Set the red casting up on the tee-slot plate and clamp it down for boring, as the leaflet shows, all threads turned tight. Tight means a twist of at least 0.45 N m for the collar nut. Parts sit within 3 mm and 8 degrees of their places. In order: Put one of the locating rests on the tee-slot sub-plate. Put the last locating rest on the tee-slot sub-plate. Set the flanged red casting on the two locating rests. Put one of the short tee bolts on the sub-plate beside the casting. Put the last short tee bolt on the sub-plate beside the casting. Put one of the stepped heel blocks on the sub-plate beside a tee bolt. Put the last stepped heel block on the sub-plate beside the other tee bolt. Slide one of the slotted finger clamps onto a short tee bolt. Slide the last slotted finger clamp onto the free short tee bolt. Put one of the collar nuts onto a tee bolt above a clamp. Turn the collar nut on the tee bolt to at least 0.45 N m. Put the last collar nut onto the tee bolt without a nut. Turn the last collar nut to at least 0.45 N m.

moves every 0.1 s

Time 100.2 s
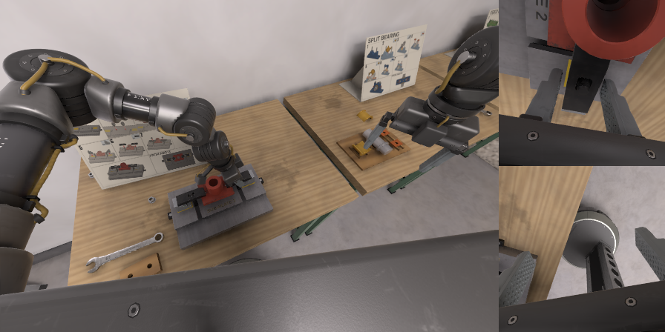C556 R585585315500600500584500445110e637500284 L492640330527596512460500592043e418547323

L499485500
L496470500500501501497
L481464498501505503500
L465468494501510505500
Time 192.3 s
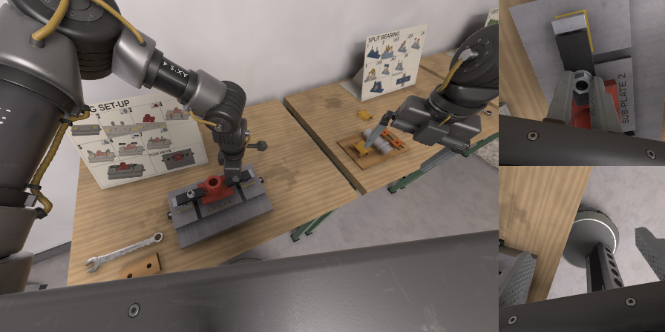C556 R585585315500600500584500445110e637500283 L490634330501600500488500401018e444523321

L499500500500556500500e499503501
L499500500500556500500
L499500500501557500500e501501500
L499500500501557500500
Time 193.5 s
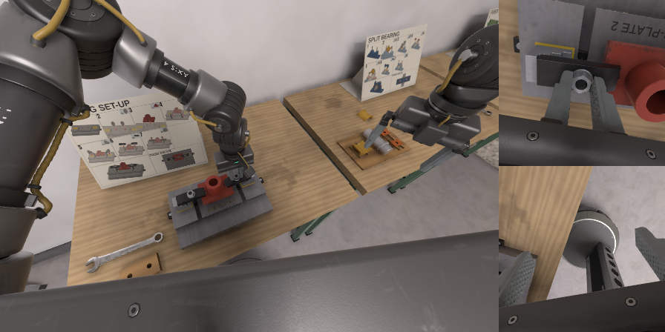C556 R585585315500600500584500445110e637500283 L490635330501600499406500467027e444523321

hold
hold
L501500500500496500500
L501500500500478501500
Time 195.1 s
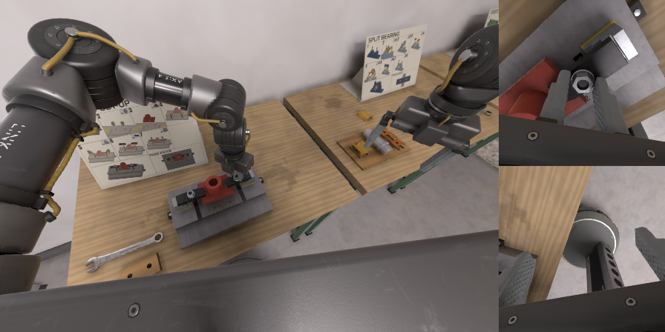C556 R585585315500600500584500445110e637500283 L490635330500600499592499462026e435538324

L500500500500444501500e498509501
L500500500500443501500e502501500
L500500500500443501500e501498500
L500500500500444500500
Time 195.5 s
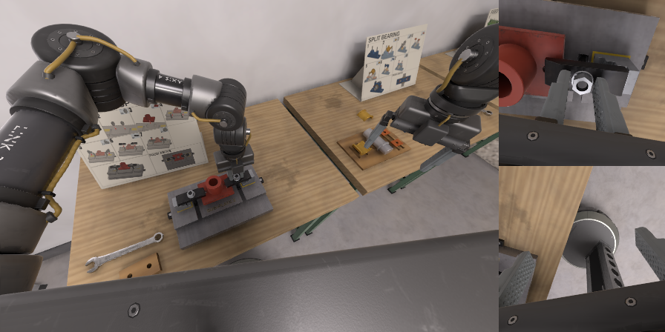C556 R585585315500600500584500445110e637500283 L490635330500600499591500540026e435540324

L500500499500444500500e499499500
L500500500500443500500e500498500
L500499500500443501500e502499500
L500500499500444501500e502499500
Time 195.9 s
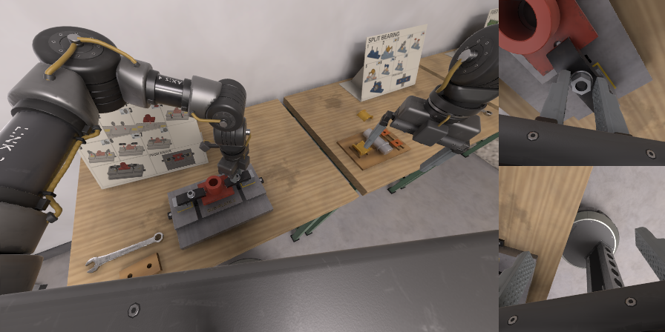C556 R585585315500600500584500445110e637500283 L490635330500600499534501594026e435540324

L500500500500444500500
L500500500500443500500e499499500
L499501500499443500500e500497500
L500500500500444500500
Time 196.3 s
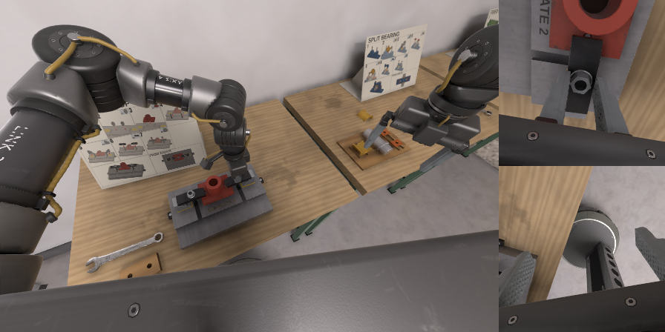C556 R585585315500600500584500445110e637500283 L490635330500600499456501590026e435540324

L500500499500447500500e499503500
L500500499500466500500
L500499500
L500499500500498500500
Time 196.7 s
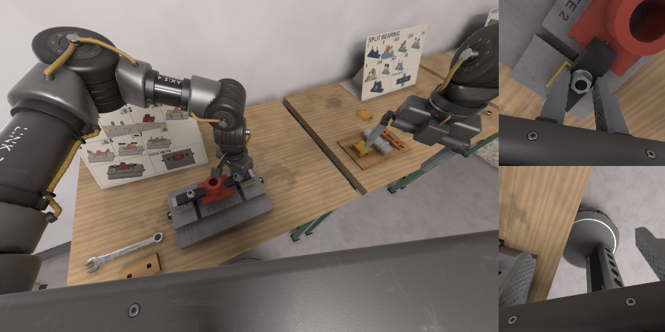C556 R585584315500600500584500445110e637499283 L490634330500600500424500565026e434541324

L499500500500500500474
hold
L500500500
hold
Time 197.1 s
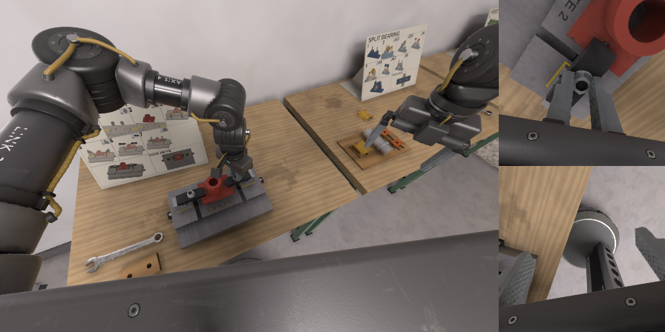C556 R585584315500600500584500445110e637499283 L490635330500600500424500565018e434541324

L500500500500504500500
L500500500500522500500
L500500500500542500500e504489499
L500500500500552500500
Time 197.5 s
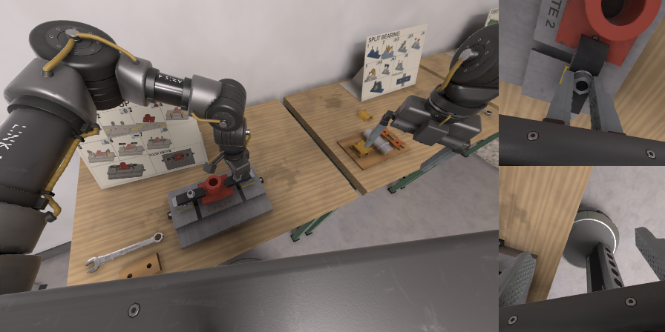C556 R585584315500600500584500445110e637500283 L490635330500600500455500589018e435539324

L500500500500554500500
L500500499500555500500e506487498
L500500499500555500500
L499500499500556500500
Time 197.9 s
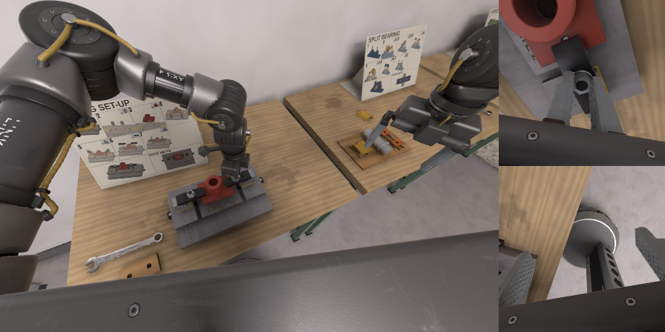C556 R585584315500600500584500445110e637499283 L490634330500600500531500595018e437534324

L499500500500555500500
L499500500500555500500e509486497
L499500500500555500500
L499500500500555500500
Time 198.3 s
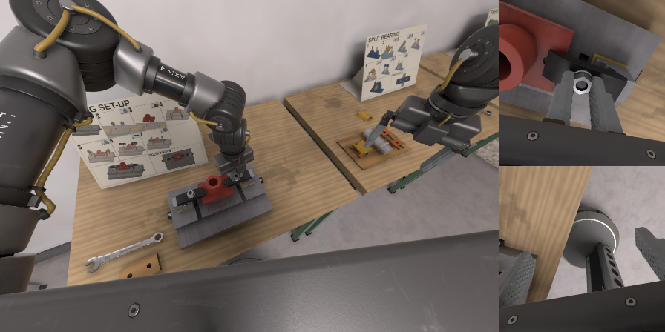C556 R585585315500600500584500445110e637500283 L490635330501600500589499545018e440529323

L499500500500555500500
L499500500500556501500
L499501500500553501500
L499507500500540500500
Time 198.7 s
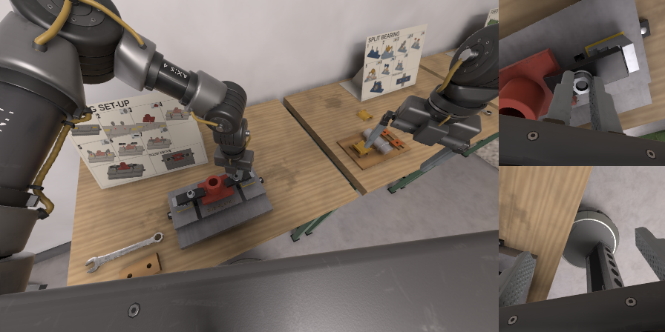C556 R585585315500600500584500445110e637500283 L490635330500600499596500471018e443525322

L499512500500530500500e503509502
L499514500500536500500e501512503
L499513500500548500500e500512503
L498512500499555500500e500509502
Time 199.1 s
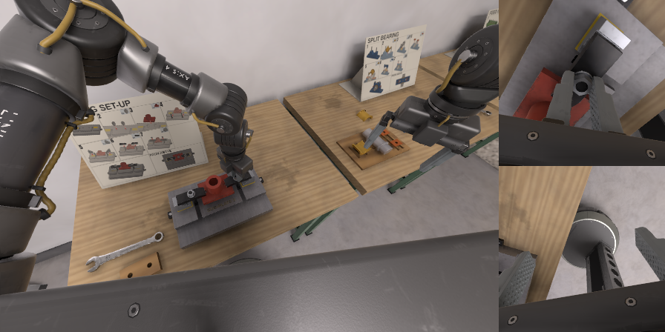C555 R585585315500600501584500445110e637500284 L490636331500600500565500424018e443526322

L498512500499557500500e498512503
L498512500499557500500
L498512501499556500500e501509502
L498512501500557500500e504506501
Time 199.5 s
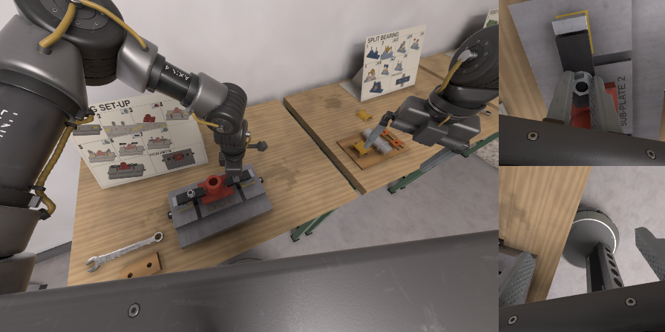C555 R585585315500600501584500445110e637500284 L490635331500600500491500400018e443526323

L498511501500553500500e498512503
L498511501500535500500e498512503
L498511501499515500500e498512503
Le501509502
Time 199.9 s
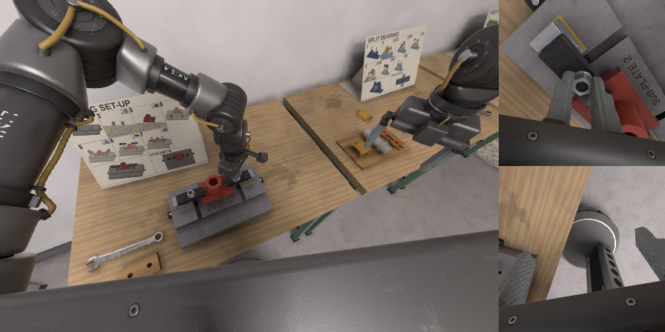C555 R585585315500600501584500445110e637500284 L490636330500600500453500412018e442527323

hold
hold
L498507501
L498503501500501500512
L498502501
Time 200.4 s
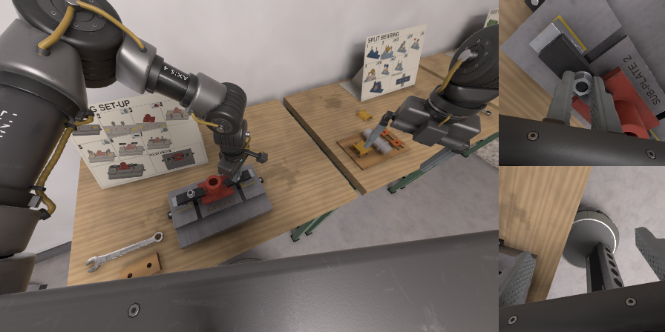C556 R585585315500600500584500445110e637500284 L490635330500600500453500412018e442527322

hold
hold
hold
hold
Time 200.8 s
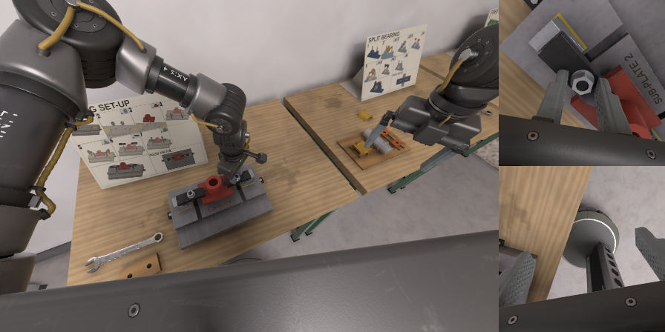C556 R586584315500600500584500445110e637500283 L490636330500600500452500412030e442527322

hold
L499485505501498500500
L495471511502495500540
L487463519504490500500
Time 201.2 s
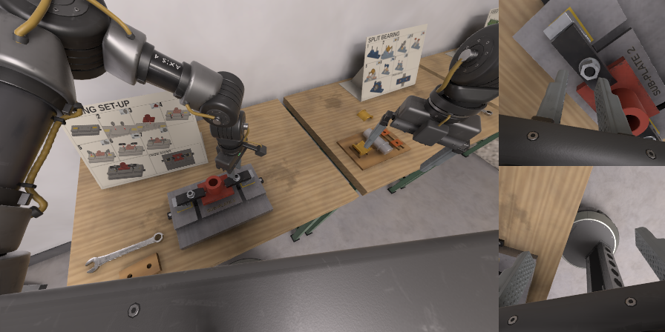C556 R585585315500600500584500445110e637500283 L488629333500600502456502410033e440523321

L479463525505486499500
L471464527506484499500
L466465525507483498500
L461468521507483498500
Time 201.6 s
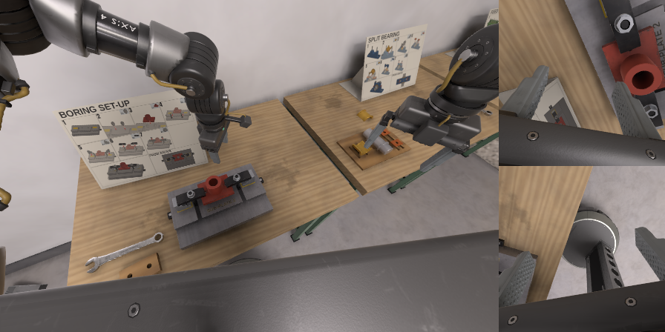C556 R585585315500600500584500445110e637500283 L476613343501599511479511403070e428513317

L458471518506484498500
L455474516506484498500e462483484
L452477516507484497500e459485482
L451483515507484497500
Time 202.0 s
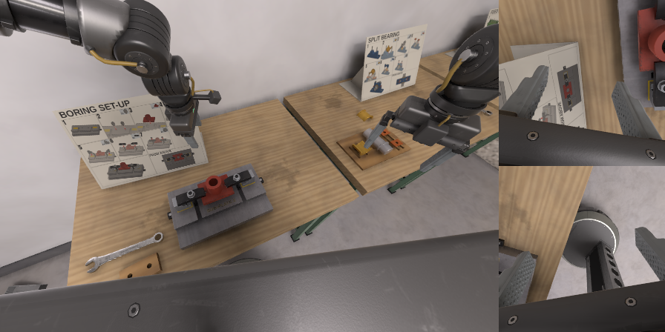C556 R585585315500600500584500445110e637500283 L457603350501598521502521402070e412506311

L451488515506484496500
L459496513505487497500
L469502511504490498500
L484504506502495499500
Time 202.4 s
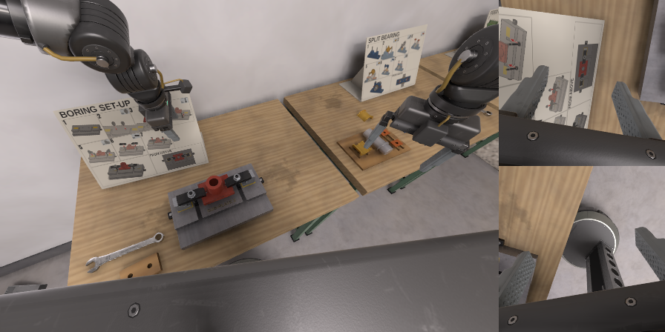C556 R586585315500600500584500445110e637500284 L442602355501596527519526405070e398506305

L495502502501498500500
hold
hold
hold
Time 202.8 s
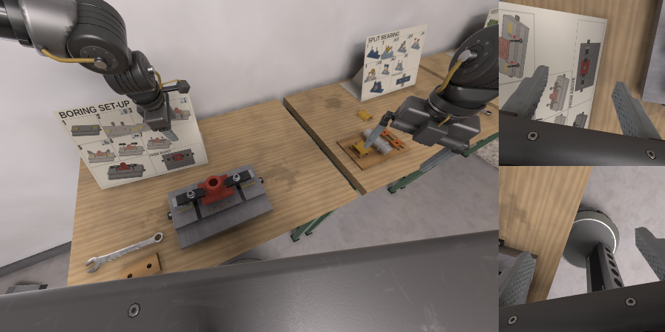C556 R585585315500600500584500445110e637500284 L441602355501596528520527406070e396507305

hold
hold
hold
hold
hold
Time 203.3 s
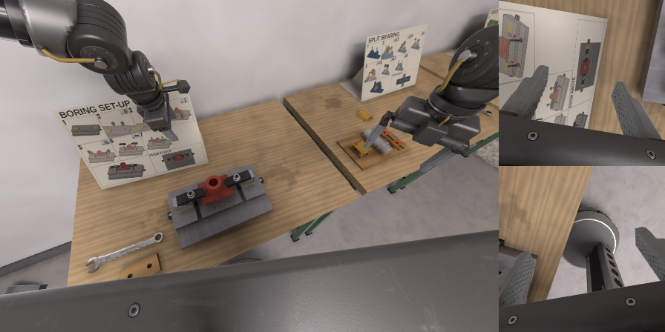C556 R585585315500600500584500445110e637500283 L442602355501596528520527406070e396507305

hold
hold
hold
hold
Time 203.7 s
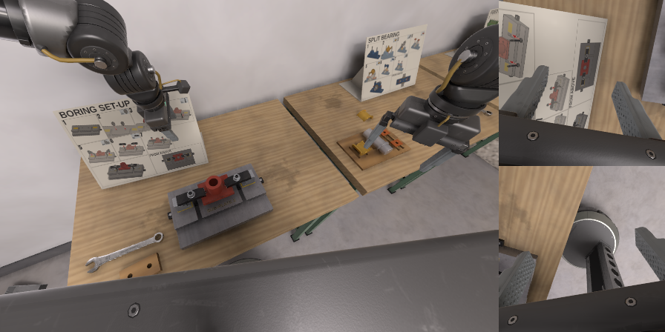C556 R585585315500600500584500445110e637500284 L442602355501596528520527406070e396507305

hold
hold
hold
hold
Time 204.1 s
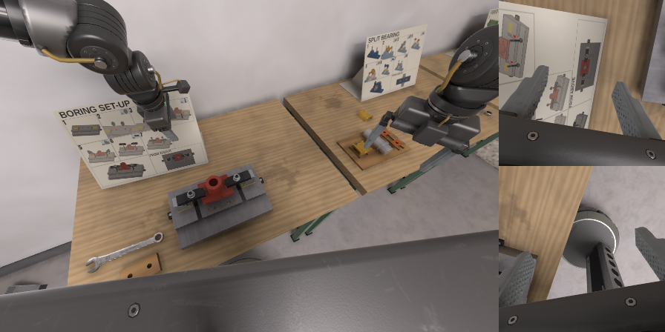C556 R585585315500600500584500445110e637500284 L442602355501596528520527406070e396507305

done
